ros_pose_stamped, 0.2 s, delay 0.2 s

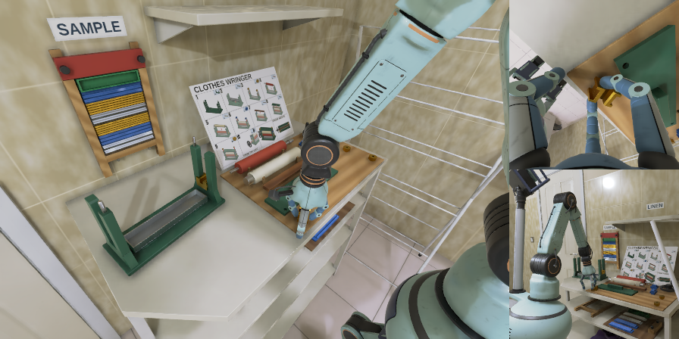R 327 37 33, 7 -12 -99, 49 -86 13, 50, tips 0 -56 146, 20 7 145, -21 8 145. Base. Camera 102 450 524, 57 -56 -60, -68 -73 3
pose: {position: {x: 0.3273, y: 0.0372, z: 0.0329}, orientation: {x: 0.965, y: 0.253, z: 0.018, w: 0.065}}
gripper: {position: 0.0501}
thumb: {thumb_x: 0.0000, thumb_y: -0.0558, thumb_z: 0.1464}
index: {index_x: 0.0203, index_y: 0.0068, index_z: 0.1452}
middle: {middle_x: -0.0205, middle_y: 0.0077, middle_z: 0.1453}
base: {forward: 0.0000, left: 0.0000, turn_left: 0.000}

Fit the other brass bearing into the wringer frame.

pose: {position: {x: 0.3272, y: 0.0373, z: 0.0482}, orientation: {x: 0.965, y: 0.253, z: 0.018, w: 0.064}}
gripper: {position: 0.0354}
thumb: {thumb_x: 0.0000, thumb_y: -0.0561, thumb_z: 0.1464}
index: {index_x: 0.0072, index_y: 0.0057, index_z: 0.1412}
middle: {middle_x: -0.0078, middle_y: 0.0058, middle_z: 0.1415}
base: {forward: -0.0001, left: 0.0000, turn_left: 0.000}
